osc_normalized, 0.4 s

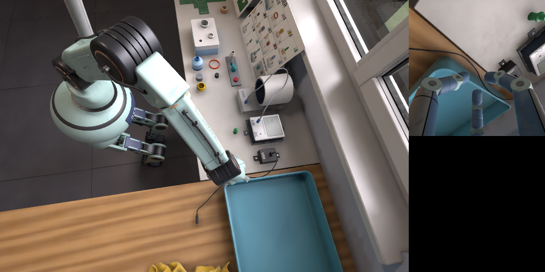R 494 -289 127, 30 13 -94, 84 44 33, 28, tips 0 -22 147, 19 11 146, -19 11 146. Base. Camera 352 -428 913, 2 33 -94, 100 2 3

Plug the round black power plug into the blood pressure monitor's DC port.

[-0.317, -0.278, -0.048, -0.226, 0.373, 0.119, 0.60, 0.000, 0.000, 0.000, 0.000, 0.000, 0.000, 0.000, 0.000, 0.000, 0.000, 0.000, 0.000]
